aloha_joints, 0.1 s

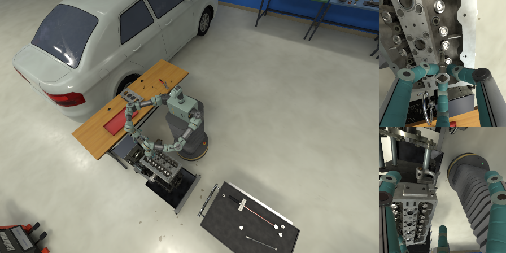R joints 97 41 -86 91 147 -124 -70, 508 -226 1032, -12 8 -99, -96 25 14, 142, tips 0 -82 146, 71 41 147, -71 41 147. L joints 80 3 -60 69 110 -135 -54, 612 -2 997, 18 -1 -98, 92 35 17, 17, tips 0 16 145, 14 -8 145, -15 -9 146. Torso joints 361. Base. Camera 748 730 2515, -36 -34 -87, -57 82 -9
[1.393, 0.053, -1.047, 1.201, 1.914, -2.362, -0.937, 0.12, 0.000, 0.016, 0.145, 0.014, -0.008, 0.145, -0.015, -0.009, 0.146, 1.692, 0.723, -1.493, 1.588, 2.563, -2.159, -1.230, 1.00, 0.000, -0.082, 0.146, 0.071, 0.041, 0.147, -0.071, 0.041, 0.147, 0.361, 0.000, 0.000, 0.000]

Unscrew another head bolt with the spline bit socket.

[1.385, 0.053, -1.046, 1.203, 1.903, -2.357, -0.942, 0.01, 0.000, 0.001, 0.138, -0.006, 0.000, 0.134, 0.008, 0.003, 0.132, 1.692, 0.724, -1.492, 1.588, 2.563, -2.159, -1.230, 1.00, 0.000, -0.082, 0.146, 0.070, 0.040, 0.147, -0.071, 0.041, 0.147, 0.361, 0.000, 0.000, 0.000]
